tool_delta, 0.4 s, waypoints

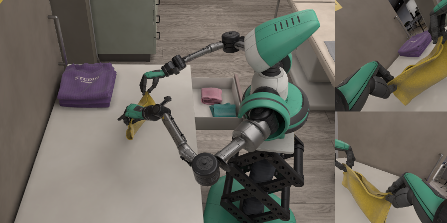R -102 1166 1438, -36 84 -40, -92 -38 4, 0, tips 16 38 125, 22 52 126, 3 49 126, -12 46 122, -28 48 109. L -157 1165 1237, -33 92 19, 81 38 -45, 0, tips 16 -35 124, 22 -48 125, 4 -49 126, -12 -47 122, -28 -87 110. Base. Camera 2139, 1 67 74, 100 -1 0

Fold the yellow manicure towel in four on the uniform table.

R496497505500499500500t505543476i496474487m502487493l500500500 L499504506500501498500t505460478i496522488m501514492r500500500l500498499 B500500500
